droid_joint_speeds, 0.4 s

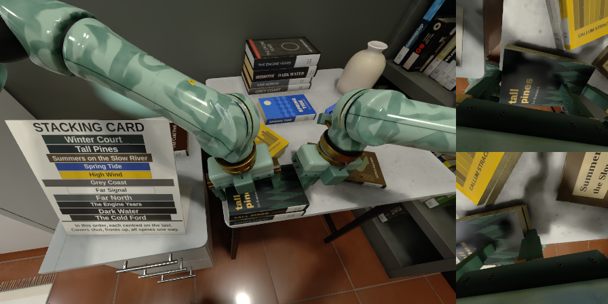R joints 103 44 -92 120 118 -95 88, 460 -130 797, -4 16 -99, 28 -95 -16, 0. L joints 125 18 -113 121 106 -64 137, 424 -5 810, 7 -23 -97, 28 -93 24, 110. Torso joints 165. Base. Head 9 52. Camera 225 11 1188, 61 9 -78, 15 -99 0

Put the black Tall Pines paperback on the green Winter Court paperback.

[0.03, 0.01, -0.03, -0.01, 0.00, -0.06, 0.02, 1.00, 0.03, -0.01, -0.03, 0.01, 0.09, -0.06, -0.01, 0.00, 0.000, 0.000, 0.000, 0.000, 0.00, 0.00]
